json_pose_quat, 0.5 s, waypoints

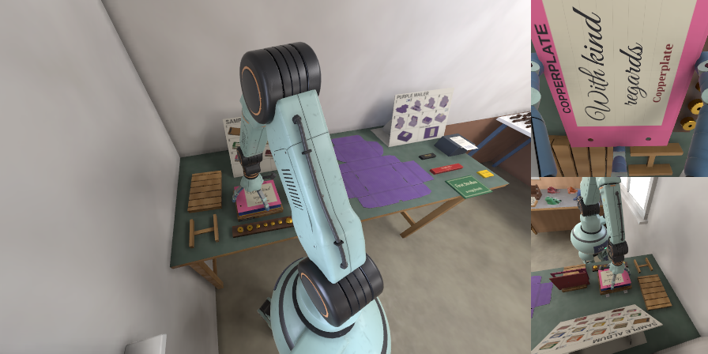R 394 -115 62, -1 1 -100, -51 86 2, 142, tips 0 -88 143, 78 45 142, -75 43 144. Base. Head -43 50. Camera 27 157 731, 47 -45 -76, -69 -73 0
{"arm": {"position": [0.394, -0.115, 0.062], "rotation": [0.005, 0.262, -0.965, -0.007], "gripper": 0.142, "thumb": [0.000, -0.088, 0.143], "index": [0.078, 0.045, 0.142], "middle": [-0.075, 0.043, 0.144]}, "base": [0.000, 0.000, 0.000], "head": [-0.757, 0.865]}

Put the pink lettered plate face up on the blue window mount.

{"arm": {"position": [0.394, -0.115, 0.052], "rotation": [0.006, 0.259, -0.966, -0.006], "thumb": [0.000, -0.084, 0.145], "index": [0.073, 0.040, 0.145], "middle": [-0.073, 0.041, 0.145]}, "base": [-0.001, 0.000, 0.000], "head": [-0.755, 0.865]}
